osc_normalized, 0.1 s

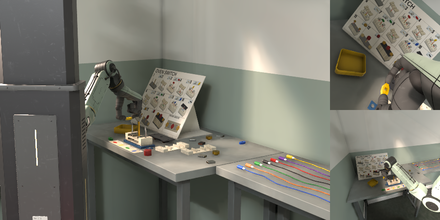R 537 -174 85, 2 0 -100, 68 -73 2, 16, tips 22 31 129, 23 80 130, 8 53 78, -14 51 70. Base. Camera -1642 -491 545, 98 7 -19, 7 -100 0

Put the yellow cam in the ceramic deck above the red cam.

[-0.135, -0.083, 0.038, 0.002, -0.003, -0.048, 0.78, 0.000, 0.000, 0.000, 0.000, 0.000, 0.000, 0.000, 0.000, 0.000, 0.000, 0.000, 0.000, 0.000, 0.000, 0.000]
